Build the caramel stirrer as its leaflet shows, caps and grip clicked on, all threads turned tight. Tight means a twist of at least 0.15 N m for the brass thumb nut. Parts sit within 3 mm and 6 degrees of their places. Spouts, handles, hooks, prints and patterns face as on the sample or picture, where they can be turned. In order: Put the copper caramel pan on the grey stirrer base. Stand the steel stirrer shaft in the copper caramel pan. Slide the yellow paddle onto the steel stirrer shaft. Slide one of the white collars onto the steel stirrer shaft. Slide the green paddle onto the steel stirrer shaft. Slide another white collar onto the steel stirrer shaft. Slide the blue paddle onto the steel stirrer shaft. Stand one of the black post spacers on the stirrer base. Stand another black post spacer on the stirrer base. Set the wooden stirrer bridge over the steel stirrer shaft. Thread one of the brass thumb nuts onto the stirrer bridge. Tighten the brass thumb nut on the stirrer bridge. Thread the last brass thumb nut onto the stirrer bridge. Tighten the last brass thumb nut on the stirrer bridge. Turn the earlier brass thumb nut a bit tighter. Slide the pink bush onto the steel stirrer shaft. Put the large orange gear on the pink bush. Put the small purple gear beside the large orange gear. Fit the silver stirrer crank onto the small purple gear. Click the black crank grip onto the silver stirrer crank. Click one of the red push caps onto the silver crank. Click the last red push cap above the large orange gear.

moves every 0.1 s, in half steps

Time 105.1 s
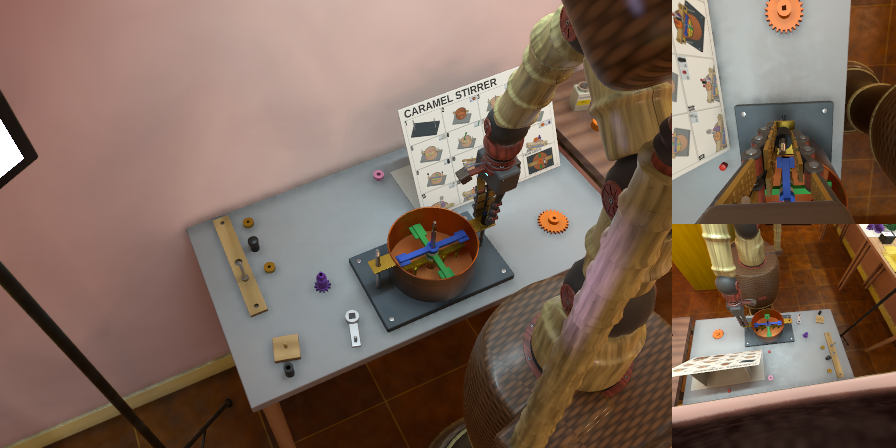C553 R567784466499600501539502408019e578624416

hold
R501498498
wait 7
R501498498500500500513
hold
hold
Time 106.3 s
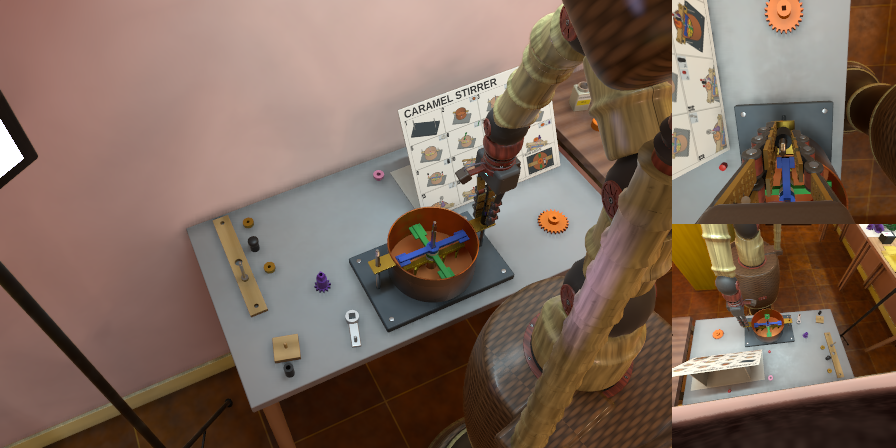C553 R567784466499600501539501408019e578624416

hold
R501496498
hold
hold
hold
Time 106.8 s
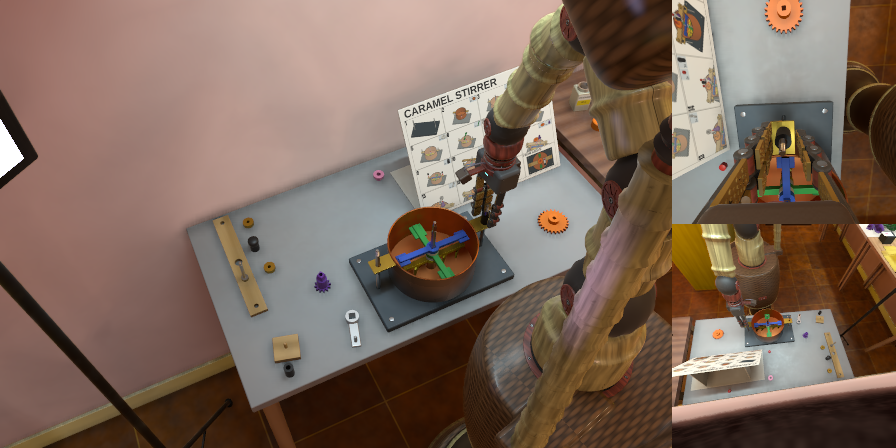C553 R567784466499600501539501408032e578624416

R501484498
R501466498
R498438495500498500500
R489418489499494497511
R467424476499486497500
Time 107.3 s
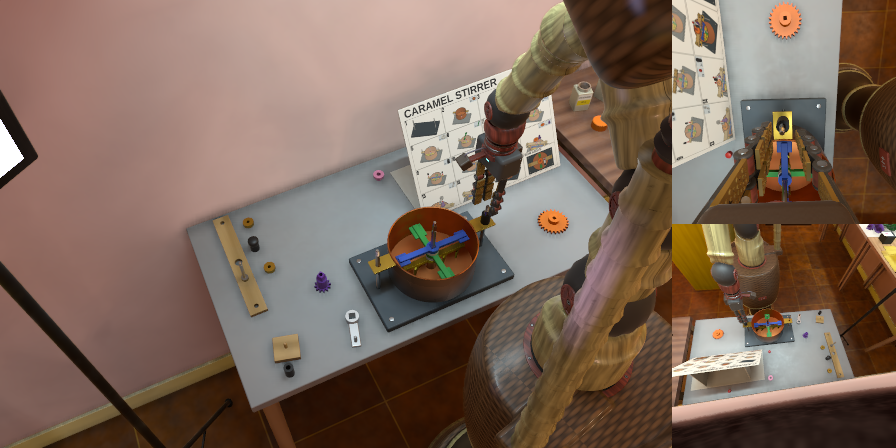C553 R565771465500600501542501409032e579617407

R443442459498478499500
R424462447498470499500
R414474441498466499500
R409484437497464501500
R408490434497462501500
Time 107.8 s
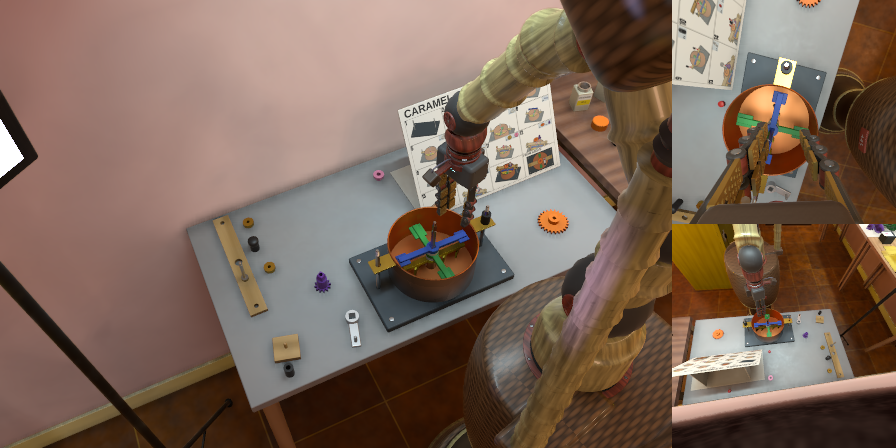C553 R544763451501600501566500425043e575612393

R410498435499462502500
R410506435499462502500
R410510435497462503500
R410514435497462503500
R411520438497464503500
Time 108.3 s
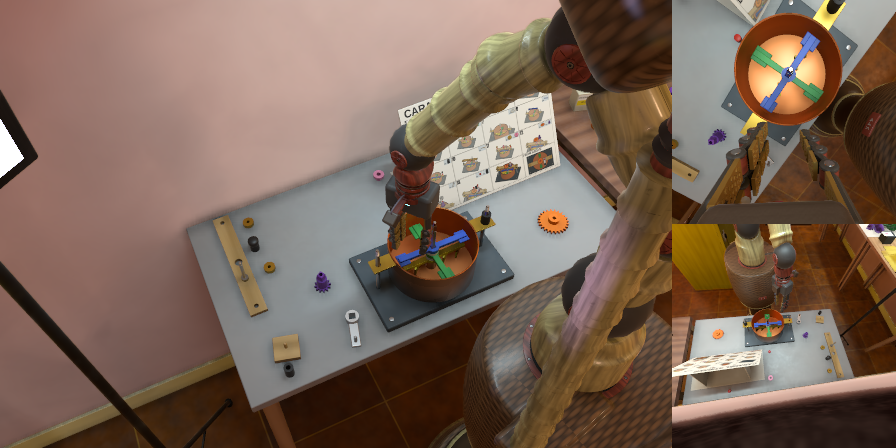C553 R519765434501600501588499453043e565613389

R411524438499464502500
R413530438499464502500
R416538440498466504500
R420544441497466503500
R419548443497466503500
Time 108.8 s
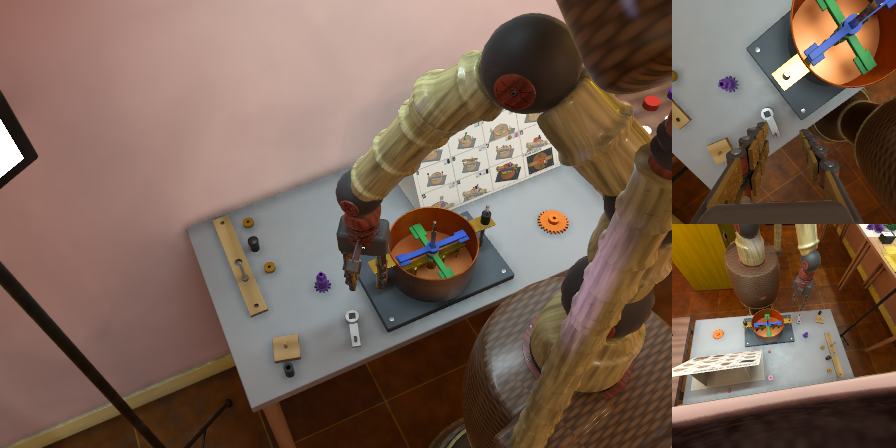C553 R495776418501600501598499483043e549619389

R418550443498466504500
R420550441498466504500
R420548441499466502500
R419548443499468502500
R419550443498466504500
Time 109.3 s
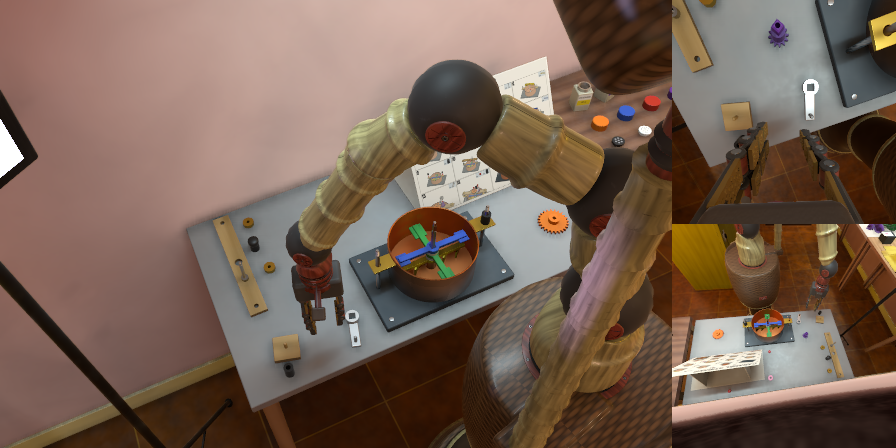C553 R475788405501600501599499510043e528631386

R419550443498466504500
R423548445499468502500
R429544447499470502500
R448532459498478504500
R468518474498486504500
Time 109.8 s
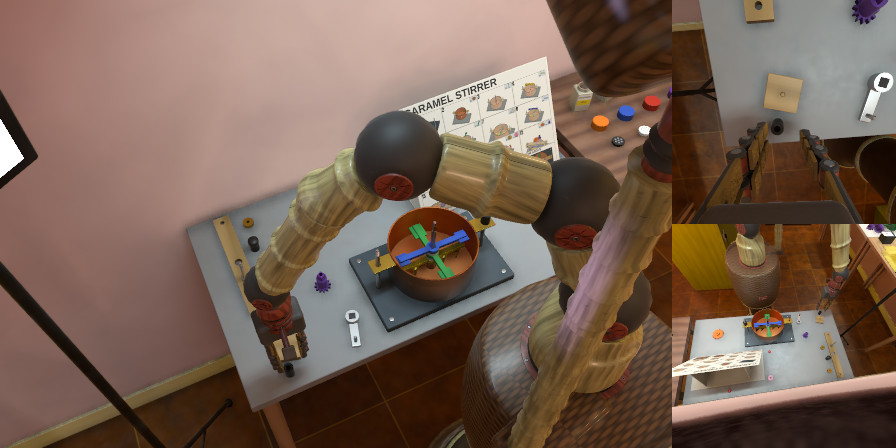C553 R454801391501600501593499538043e512643380

R487508488
hold
R503498499
R500496500500498500500
hold
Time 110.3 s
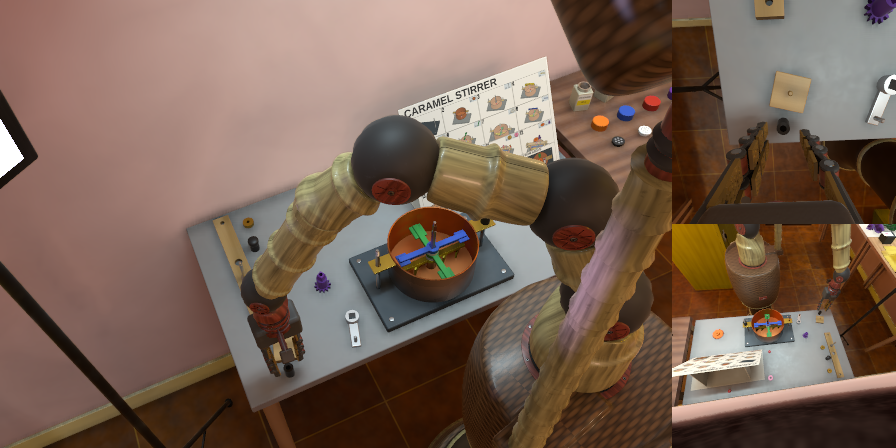C553 R453801390500600501592500540043e511645379

hold
hold
hold
R504496500
R506496500
hold
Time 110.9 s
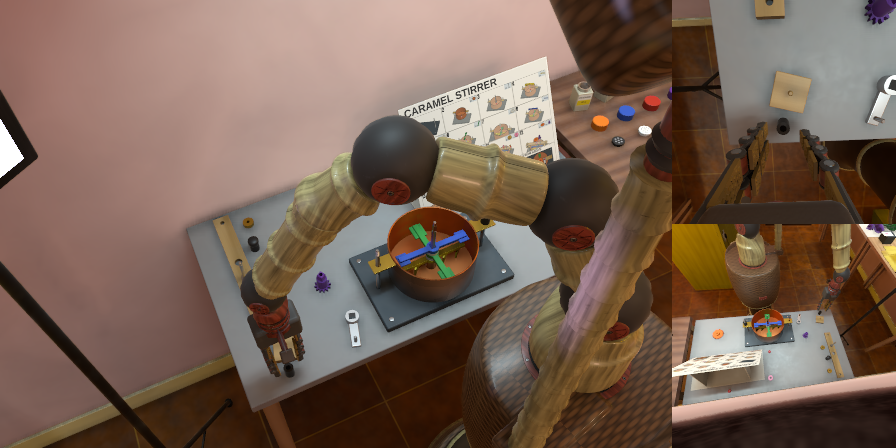C553 R453802390500600501592500540043e511645380

hold
hold
R502504501500500500490
R500512500
R499526502
R499536502
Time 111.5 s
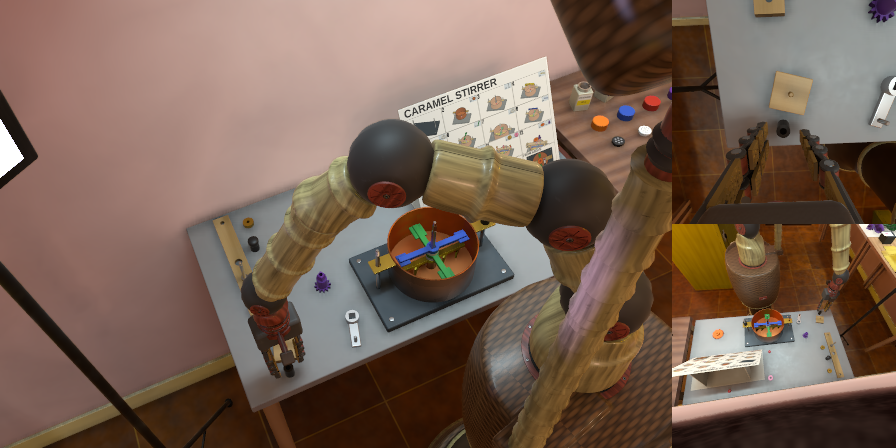C553 R453805390500600501592500540043e509647380

R502538501
R502530501499500502500
R502518501
R504508500
hold
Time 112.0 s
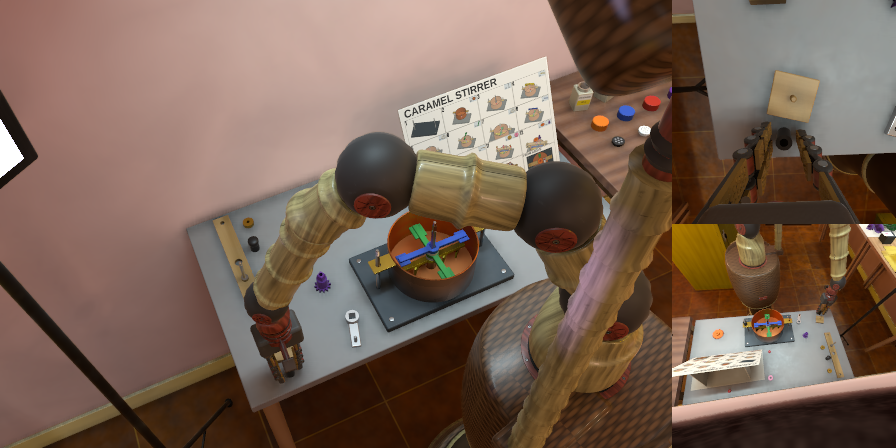C553 R453813391500600500592500540033e506653381

hold
R503496499500500500483
hold
hold
hold
hold
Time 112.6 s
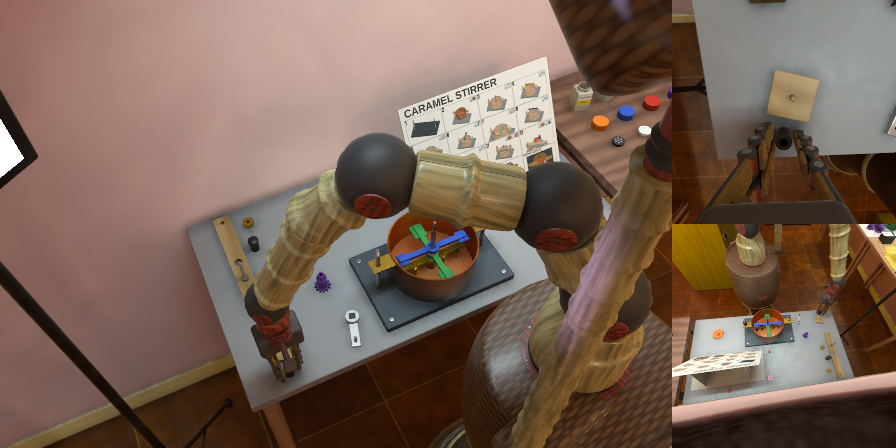C553 R453813390500600500592500540026e506653381

hold
hold
hold
R502482501500500500495
R505464504
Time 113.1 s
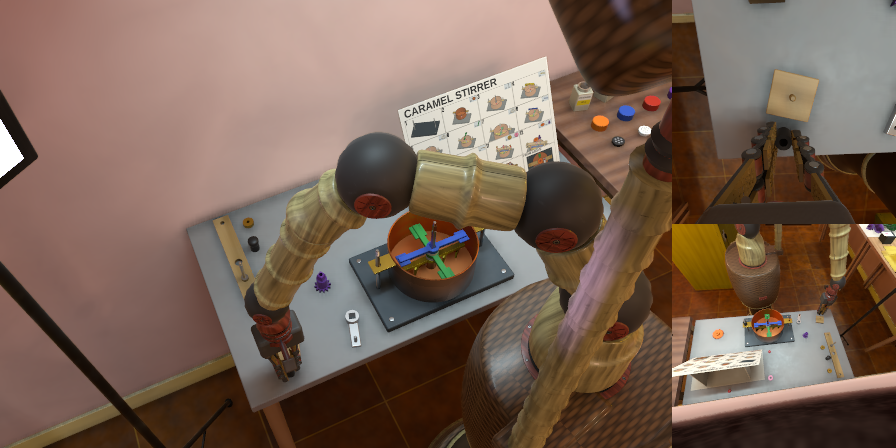C553 R453812390500600500592500540019e506652381

R519442516
R535428531
R551428549
R566436561
R572440566
